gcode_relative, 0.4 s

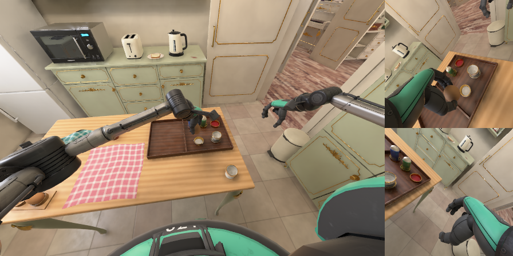R 475 -442 142, 0 0 -100, 99 17 0, 54, tips 15 12 125, 23 81 126, 6 81 125, -10 40 66, -22 39 59. L 467 -78 151, -1 0 -100, -87 49 1, 34, tips 16 -21 124, 24 -72 125, 6 -69 125, -10 -42 57, -22 -42 52. Base. Head -8 46. Camera 90 -11 565, 67 -10 -74, -14 -99 0

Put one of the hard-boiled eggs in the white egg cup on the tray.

T1 G91 G1 X0.0 Y0.0 Z0.0 A0.0 B0.0 C0.0 S53.9
T2 G91 G1 X18.6 Y-87.0 Z-0.6 A-0.2 B-0.1 C-6.2 S19.1
